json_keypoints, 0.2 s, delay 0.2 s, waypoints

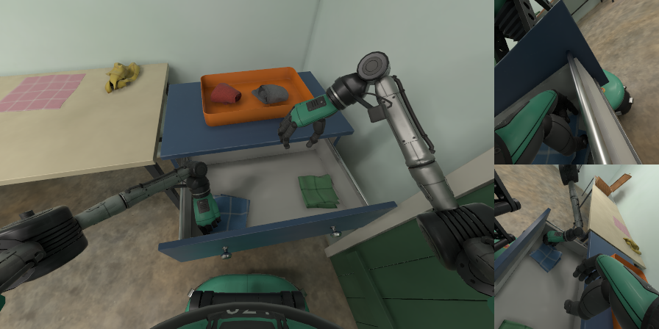R 489 -141 879, -1 1 -100, 0 100 1, 46, tips 15 17 125, 21 77 126, 4 77 125, -13 78 122, -28 79 109. L 356 146 601, 0 1 -100, 96 29 0, 26, tips 15 -18 124, 15 -75 125, 6 -43 74, -10 -41 66, -21 -39 60. Base. Head 0 45. Camera 148 0 1254, 58 0 -81, 0 -100 0
{"right": {"points": [490.1, -142.1, 999.4, 489.3, -174.2, 879.2, 489.1, -108.6, 879.6], "thumb": [14.8, 16.8, 124.7], "index": [21.1, 77.3, 125.5], "middle": [3.9, 77.4, 125.3], "ring": [-12.6, 77.7, 122.1], "little": [-28.0, 79.5, 109.3]}, "left": {"points": [356.6, 144.7, 720.8, 378.0, 152.4, 600.8, 334.1, 139.0, 600.9], "thumb": [14.7, -18.3, 124.1], "index": [14.6, -75.3, 125.1], "middle": [6.0, -43.2, 73.9], "ring": [-9.9, -40.6, 66.2], "little": [-21.2, -38.8, 59.5]}, "base": [0.0, 0.0, 0.000], "head": [0.001, 0.786]}

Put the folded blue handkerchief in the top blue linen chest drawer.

{"right": {"points": [489.8, -142.2, 999.7, 489.0, -174.4, 879.5, 488.8, -108.7, 879.9], "thumb": [14.9, 16.6, 124.8], "index": [21.1, 77.4, 125.5], "middle": [3.9, 77.1, 125.2], "ring": [-12.6, 77.8, 122.1], "little": [-27.9, 79.7, 109.3]}, "left": {"points": [355.9, 145.1, 717.4, 365.7, 148.3, 597.4, 346.6, 142.5, 597.3], "thumb": [17.2, -46.7, 116.4], "index": [18.4, -47.5, 117.4], "middle": [6.0, -43.2, 70.7], "ring": [-9.9, -40.6, 63.7], "little": [-20.7, -38.8, 56.4]}, "base": [-0.3, -0.3, -0.001]}
